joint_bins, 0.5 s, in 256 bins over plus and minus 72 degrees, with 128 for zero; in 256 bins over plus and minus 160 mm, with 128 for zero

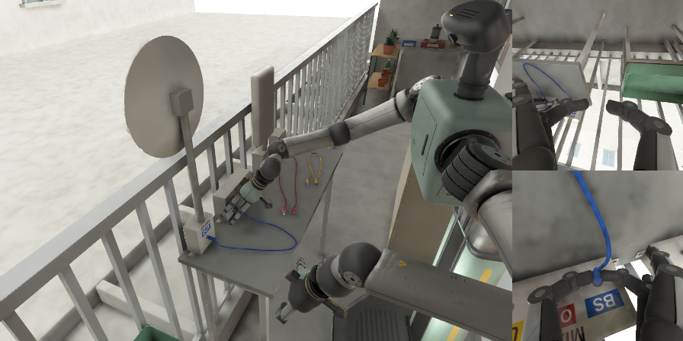R joints 51 17 -57 74 -48 -52 27, 705 -45 42, 55 11 -83, 19 95 25, 8, tips 0 -14 128, 23 77 145, 0 11 131, -23 78 145. L joints 108 100 -114 125 -56 0 5, 442 400 169, 43 -29 -86, 34 93 -14, 22, tips 0 21 129, 23 -101 131, 0 -19 131, -23 -103 129. Torso joints 759. Base. Camera 387 882 866, 21 -81 -55, -97 -23 -3

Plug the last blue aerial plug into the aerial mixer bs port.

128 128 128 127 128 128 128 0 128 128 128 128 128 128 128 128 128 128 128 128 128 128 128 128 128 128 128 45 128 128 128 128 128 128 128 128 128 128 128 128 128 128 128 128
